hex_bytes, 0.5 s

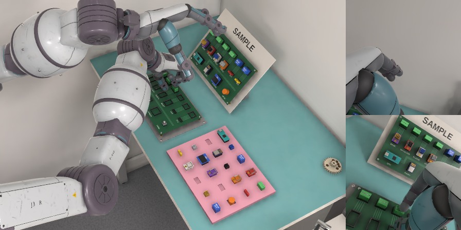R -6 1112 1053, -1 100 4, 92 -1 39, 5, tips 21 40 153, 23 77 155, 9 54 93. L 71 722 791, 70 66 -26, -51 21 -84, 119, tips 21 14 152, 30 -130 154, 6 -130 154. Base. Camera 1988, 0 77 64, 100 0 0

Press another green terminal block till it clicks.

7F87F48E6800800800F42800800800800800800800800800800800800800800800000800800800800800800800800800800800800
